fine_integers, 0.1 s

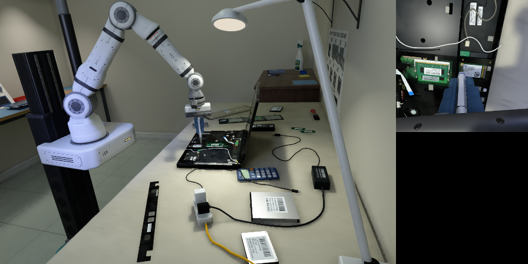R 501 219 94, 1 0 -100, -93 -36 -1, 11. Base. Camera 962 -798 505, -39 85 -35, 92 39 -9
50139,21945,9444,-25837,17757,-38,1130,0,0,0

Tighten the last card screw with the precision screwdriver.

49871,21809,9420,-29549,10464,-8,0,11,3,0
